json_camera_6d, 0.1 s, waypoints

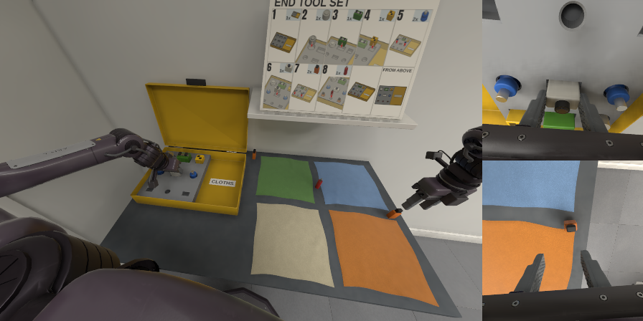R 570 146 523, 0 70 71, 100 -1 1, 50. L -297 45 724, 5 31 95, -99 -9 9, 43. Base. Head 22 45. Camera 608, 0 -71 -71
{"right": {"position": [0.570, 0.146, 0.523], "rotation": [-0.011, -0.711, 0.703, 1.000, -0.010, 0.006], "gripper": 0.050}, "left": {"position": [-0.297, 0.045, 0.724], "rotation": [-0.117, 0.946, -0.301, -0.992, -0.095, 0.088], "gripper": 0.043}, "base": [0.000, 0.000, 0.000], "head": [0.382, 0.784]}

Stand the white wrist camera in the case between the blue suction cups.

{"right": {"position": [0.570, 0.146, 0.523], "rotation": [-0.021, -0.712, 0.702, 1.000, -0.013, 0.017], "gripper": 0.050}, "left": {"position": [-0.297, 0.048, 0.727], "rotation": [-0.117, 0.947, -0.300, -0.992, -0.095, 0.088], "gripper": 0.036}, "base": [0.000, 0.000, 0.000], "head": [0.384, 0.793]}
